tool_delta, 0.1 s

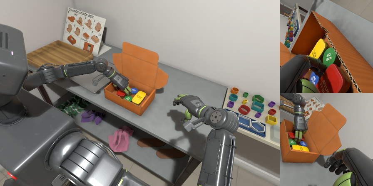R 202 527 425, -13 94 32, -31 -35 88, 60, tips 15 9 125, 21 84 125, 4 84 125, -13 85 121, -27 87 110. L -65 697 710, 17 94 30, -87 0 50, 53, tips 15 -12 125, 23 -80 125, 6 -80 125, -10 -43 56, -22 -42 51. Base. Camera 1564, 4 70 71, 100 -6 0

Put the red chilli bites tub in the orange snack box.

R500500500500500500501t500500500i500500500m500500500r500500500l500500500 L500500500500500500512t500507500i500492500m500492500r500502504l501502502 B500500500
